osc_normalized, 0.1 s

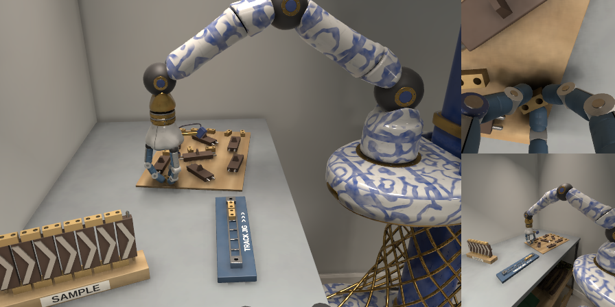R 621 -86 873, 0 0 -100, 58 81 0, 13, tips 0 -15 147, 12 7 146, -13 8 146. Base. Camera 678 843 1375, -21 -88 -43, -97 24 -1

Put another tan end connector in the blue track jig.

[-0.018, 0.036, 0.047, 0.007, 0.007, -0.021, 0.99, 0.000, 0.000, 0.000, 0.000, 0.000, 0.000, 0.000, 0.000, 0.000, 0.000, 0.000, 0.000]
